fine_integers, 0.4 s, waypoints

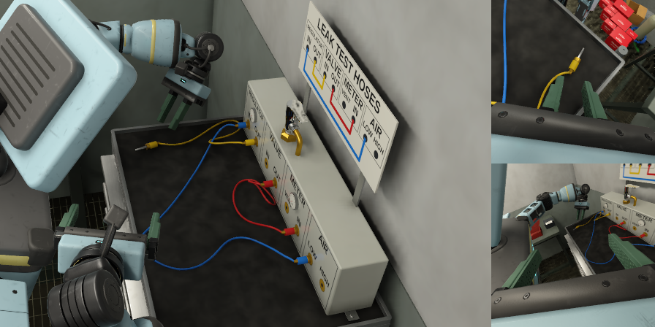R 269 -153 344, 28 91 -29, 95 -31 -5, 110. L 469 410 53, -54 -36 -76, -54 84 -1, 31. Camera 203 -826 1072, 27 69 -67, 95 -29 9
26889,-15311,34371,-16923,-11851,-12097,11000,46938,40971,5299,6845,-23519,2742,3067

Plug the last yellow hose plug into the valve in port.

26905,-15320,34367,-16924,-11849,-12094,11000,43261,38180,2725,3223,-24169,1265,3067
